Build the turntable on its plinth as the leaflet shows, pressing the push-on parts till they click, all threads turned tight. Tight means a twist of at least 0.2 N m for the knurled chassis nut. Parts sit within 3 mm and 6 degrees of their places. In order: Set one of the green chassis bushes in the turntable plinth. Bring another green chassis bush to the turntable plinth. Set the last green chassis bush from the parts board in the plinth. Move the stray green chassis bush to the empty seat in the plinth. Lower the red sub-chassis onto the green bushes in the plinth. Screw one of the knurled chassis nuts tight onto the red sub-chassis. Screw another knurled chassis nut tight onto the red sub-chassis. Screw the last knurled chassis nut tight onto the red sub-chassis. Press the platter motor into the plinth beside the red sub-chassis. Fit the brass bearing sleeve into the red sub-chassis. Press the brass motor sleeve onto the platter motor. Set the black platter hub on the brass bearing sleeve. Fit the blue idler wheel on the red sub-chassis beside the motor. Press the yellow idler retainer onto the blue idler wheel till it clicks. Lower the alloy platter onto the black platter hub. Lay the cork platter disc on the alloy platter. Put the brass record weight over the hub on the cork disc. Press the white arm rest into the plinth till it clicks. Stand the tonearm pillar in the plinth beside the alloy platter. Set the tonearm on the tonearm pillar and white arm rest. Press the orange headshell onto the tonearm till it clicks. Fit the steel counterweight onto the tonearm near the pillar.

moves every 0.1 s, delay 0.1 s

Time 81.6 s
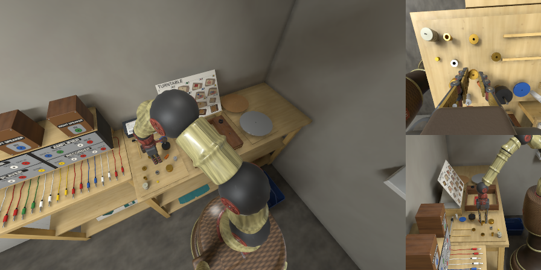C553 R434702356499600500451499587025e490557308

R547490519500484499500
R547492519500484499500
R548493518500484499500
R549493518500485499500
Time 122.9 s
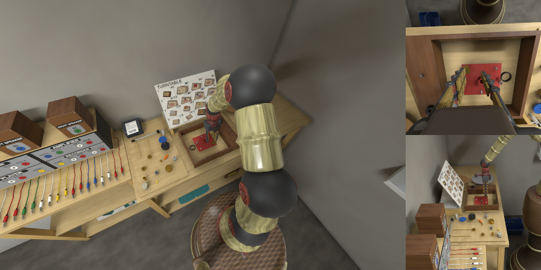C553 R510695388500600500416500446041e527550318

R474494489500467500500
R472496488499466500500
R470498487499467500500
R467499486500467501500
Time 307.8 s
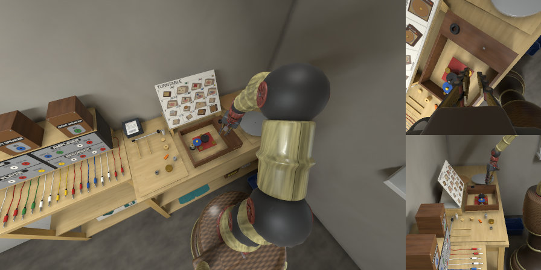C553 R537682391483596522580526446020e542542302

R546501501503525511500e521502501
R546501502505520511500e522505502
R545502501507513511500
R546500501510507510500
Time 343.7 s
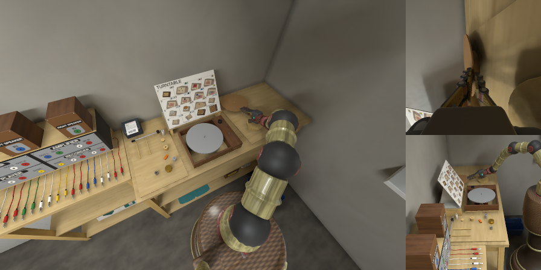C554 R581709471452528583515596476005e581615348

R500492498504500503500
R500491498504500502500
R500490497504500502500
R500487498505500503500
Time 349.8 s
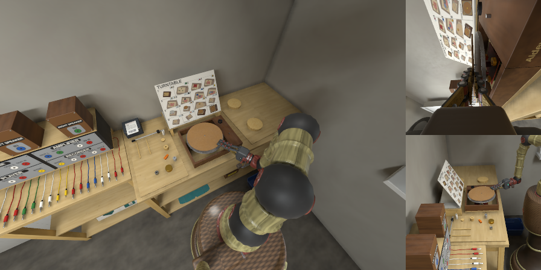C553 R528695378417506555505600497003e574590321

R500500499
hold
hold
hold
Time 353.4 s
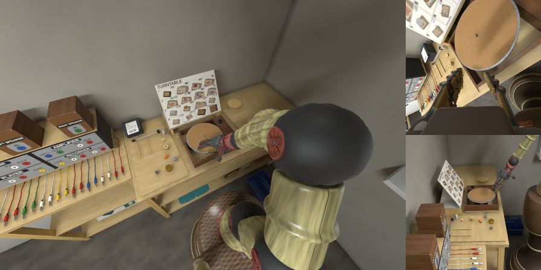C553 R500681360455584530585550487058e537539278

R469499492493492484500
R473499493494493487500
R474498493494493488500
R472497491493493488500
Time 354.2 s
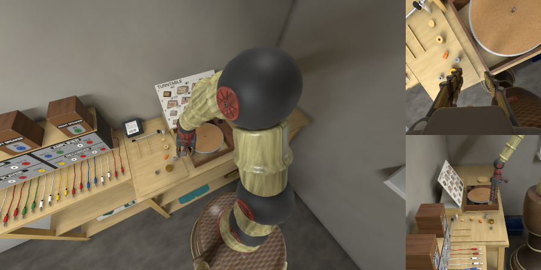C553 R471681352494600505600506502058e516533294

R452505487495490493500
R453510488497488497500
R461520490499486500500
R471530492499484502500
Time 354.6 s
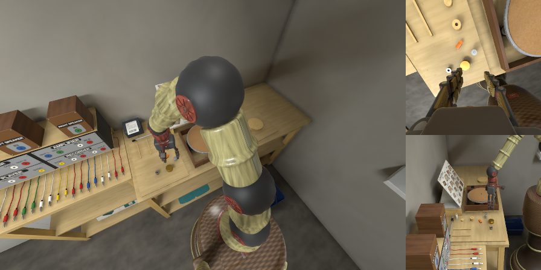C553 R451687346502600501598498520058e501539299

R485537495499483502500
R496540498500482502500
R501534500500483502500
R503524500500484502500
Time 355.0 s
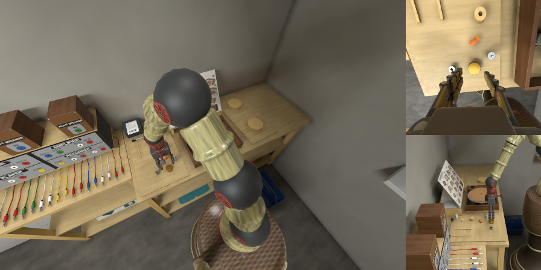C553 R446703345501600500589499545058e491548306

R502514500500487501500
R502507499500491501500
R502503500501494501500
R502501500
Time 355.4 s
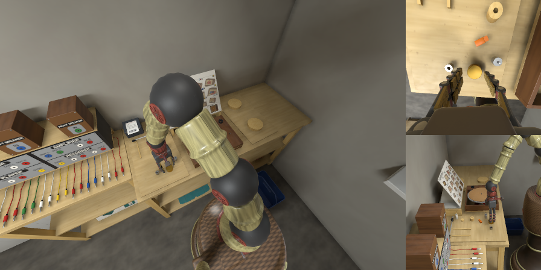C553 R447708345500600500581500558058e489550308

R501500500500499500500
hold
R501498500
hold
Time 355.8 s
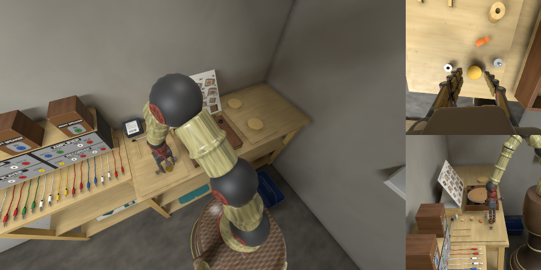C553 R446708345500600500581500559058e489551308

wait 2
R502498500
R503499500
R503499500
hold
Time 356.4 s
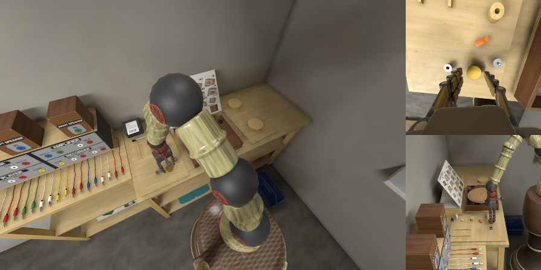C553 R447708345500600500581500559058e489551309

hold
R501499500
R502506501
R502514501
R502514500
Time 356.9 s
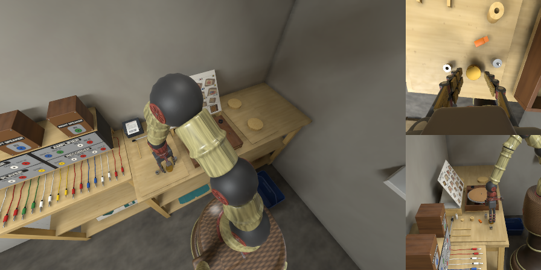C553 R447711346500600500581500559058e487553311

R502510500
R501504500
R502501499
hold
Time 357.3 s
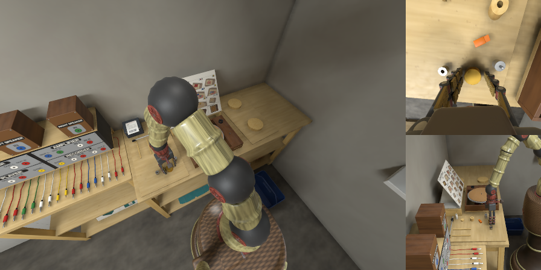C553 R447715346500600500581500559058e486555312

hold
hold
R501498500500500501476
hold
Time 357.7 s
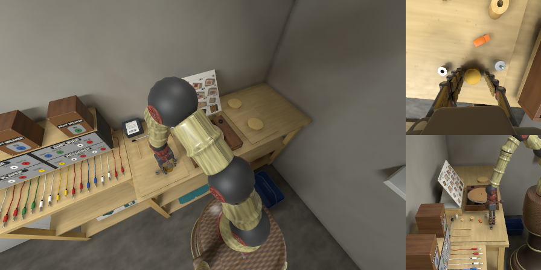C553 R447715346500600500581500559058e486555312

R501498499
hold
hold
hold
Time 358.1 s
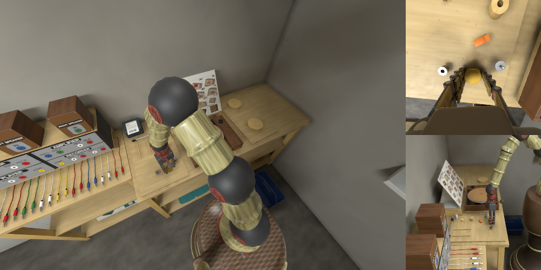C553 R447715346500600500581500559043e486555312

hold
hold
hold
hold
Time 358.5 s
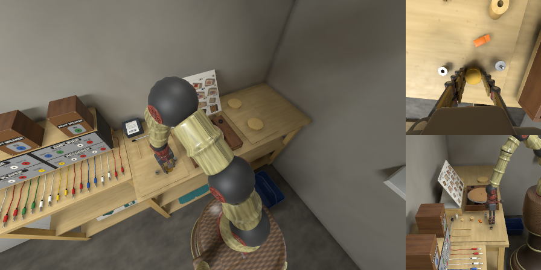C553 R447715346500600500581500559042e486555312

hold
hold
R502488501
R505476503
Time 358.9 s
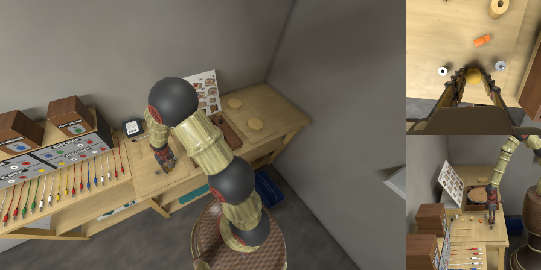C553 R448714346500600500581500559042e487554311

R513464509
R522459516
R530463524
R535471530
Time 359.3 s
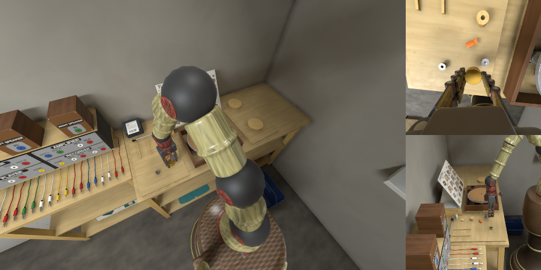C553 R455699353499600500581501559042e499545308

R539479532
R540482533
R540483534
R540483534
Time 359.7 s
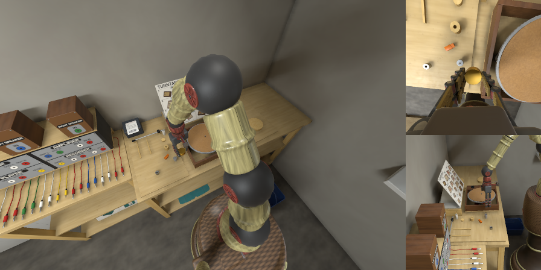C553 R472691367499600500581501559042e509542310

R541483533
R541484533
R541484534
R541486534
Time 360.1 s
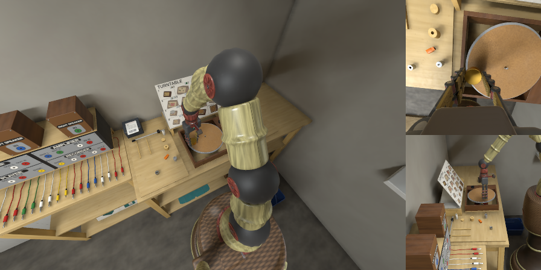C553 R488685382499600500581501559042e518541314

R539489532
R535494528
R523501519
R512506509
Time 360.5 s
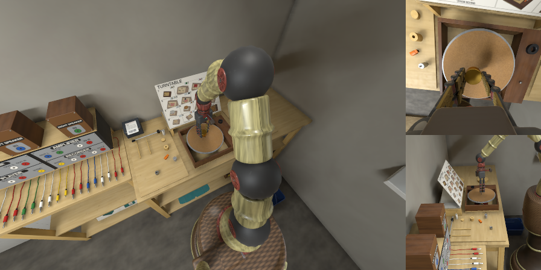C554 R502683393499600500581501559042e523543319

R504507502
R501505500
hold
R501500499
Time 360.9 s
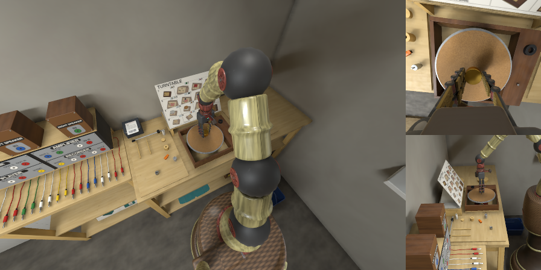C553 R503686394500600500581500559042e524544321

hold
hold
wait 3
R499498499
hold
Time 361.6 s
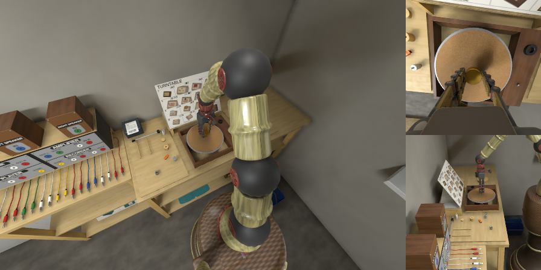C553 R503686394500600500581500559042e523544321

hold
hold
R501497499
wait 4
R501502499
R502506498
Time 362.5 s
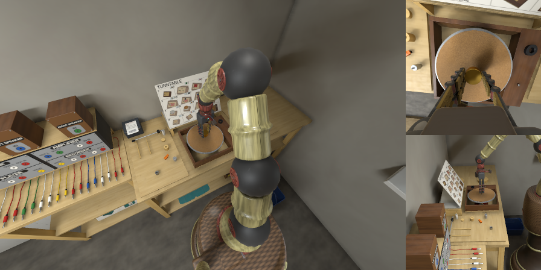C553 R503686394500600500581500559042e523545321

R502507498
R502504499
R501503499
R501502499
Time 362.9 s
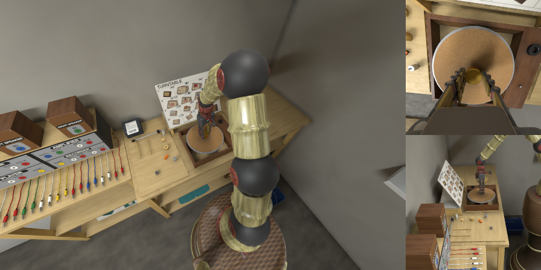C553 R503690394500600500581500559042e523546323

hold
hold
hold
R500502498
R500505499
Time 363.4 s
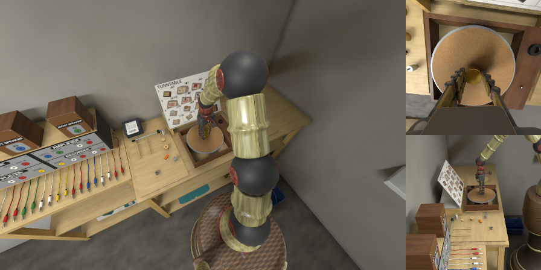C553 R503691394500600500581500559042e523546324

R501504499
hold
hold
R501499499500500500511
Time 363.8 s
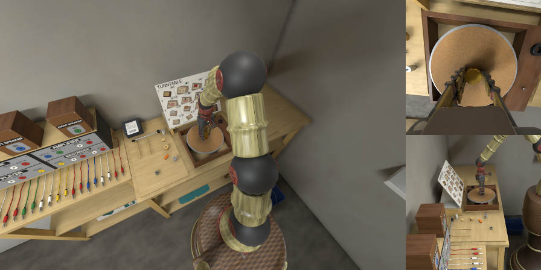C553 R503693394500600500581500559042e523547324

hold
hold
hold
hold
hold
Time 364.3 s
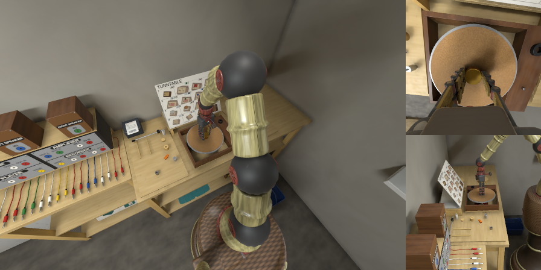C553 R503693394500600500581500559046e523547325

hold
R500498499
R500494499
R500488499
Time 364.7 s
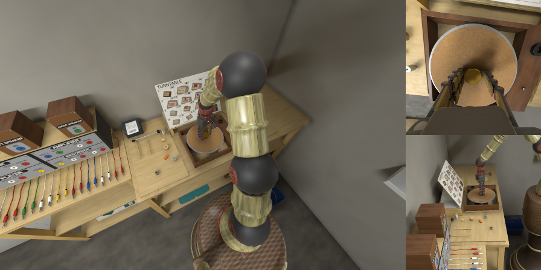C553 R503693394500600500581500559053e523547324

R501484499
R501483499
R501487499
hold
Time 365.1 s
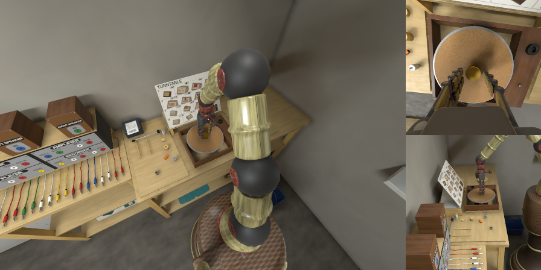C553 R503687394500600500581500559053e524544321

hold
R500499500
hold
R498494499500500500467
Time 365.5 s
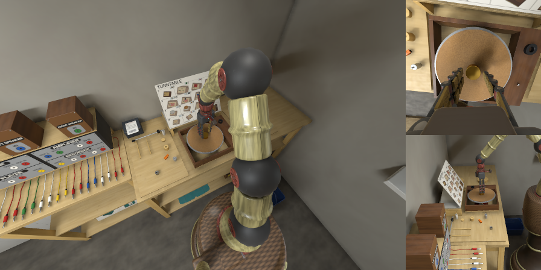C553 R503686394500600500581500559053e524544321

R494486499
R481484500501505500500
R465489500503513500500
R454497500504518500500
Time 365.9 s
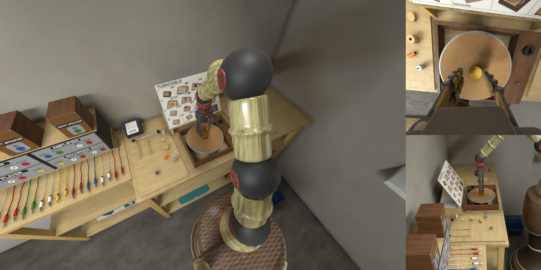C553 R497682394500600501584499554052e520543318

R450503500504520500500
R450506500504521501500
R450506500504520501500
R451507500503519501500
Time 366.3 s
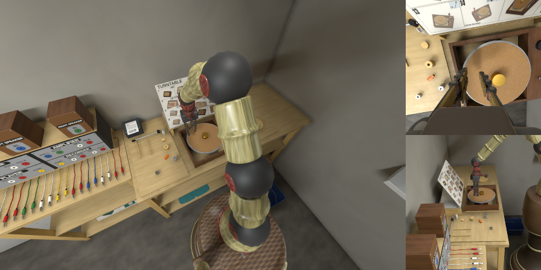C553 R476683395502600507596497526022e510547319

R452507501503519501500
R452507501504519501500
R451507502504519501500
R452508505504521501500
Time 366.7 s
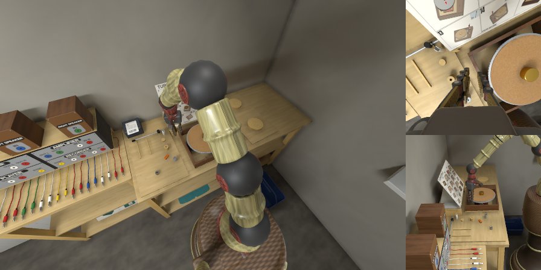C553 R454687395504599511600496497020e497553321

R453508510505523501500
R459508519505522501500
R467509529504519501500
R478511535503516501500
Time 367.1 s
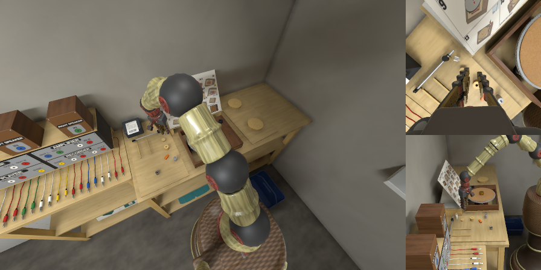C553 R434691401509598515594497465020e485565327

R488513536503513501500
R495514527503509501500
R500513514502504501500
R501509504
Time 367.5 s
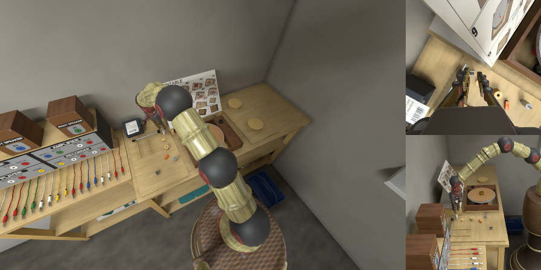C554 R428698414511598516586499449020e480576333

R502504500
R502503499
hold
hold
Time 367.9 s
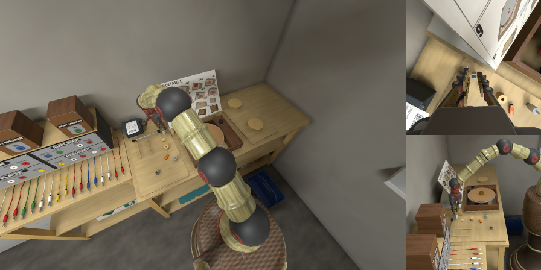C553 R428701415511598517586500450020e480578334

R502499500
hold
hold
R501498499
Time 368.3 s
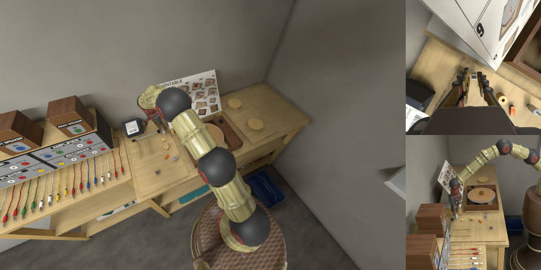C554 R428701415510598517586500450020e480578334

hold
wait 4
R502502498500504501500
R502506498500507501500
R502512498500508500500
